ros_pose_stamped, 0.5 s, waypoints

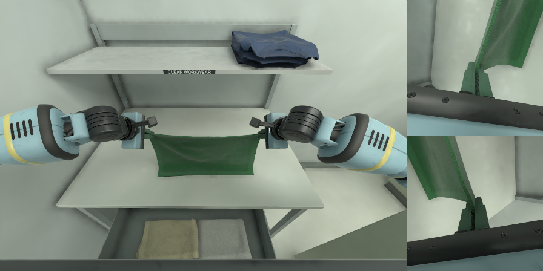R 549 -222 1035, 65 7 -76, 76 1 65, 3. L 547 204 1037, 64 -18 -75, -76 0 -65, 3. Base. Head 0 43. Camera 136 0 1416, 73 0 -68, 0 -100 0
right_pose: {position: {x: 0.5492, y: -0.2216, z: 1.0352}, orientation: {x: 0.652, y: 0.674, z: 0.269, w: 0.221}}
right_gripper: {position: 0.0031}
left_pose: {position: {x: 0.5474, y: 0.2039, z: 1.0367}, orientation: {x: -0.640, y: 0.683, z: -0.302, w: 0.183}}
left_gripper: {position: 0.0033}
base: {forward: 0.0000, left: 0.0000, turn_left: 0.000}
head: {pan: 0.000, tilt: 0.749}

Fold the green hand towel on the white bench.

right_pose: {position: {x: 0.5924, y: -0.2219, z: 1.0047}, orientation: {x: 0.653, y: 0.673, z: 0.269, w: 0.221}}
right_gripper: {position: 0.0000}
left_pose: {position: {x: 0.5909, y: 0.2042, z: 1.0067}, orientation: {x: -0.639, y: 0.683, z: -0.302, w: 0.183}}
left_gripper: {position: 0.0032}
